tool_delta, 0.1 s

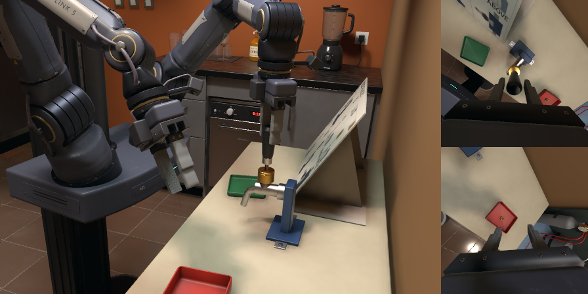R -53 285 573, 40 84 -37, 46 -54 -71, 56. L 111 271 781, 0 100 0, 28 0 -96, 41. Base. Camera 491, 1 36 93, 100 -3 0

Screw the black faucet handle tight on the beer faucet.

R500500500 L499500500500500442500
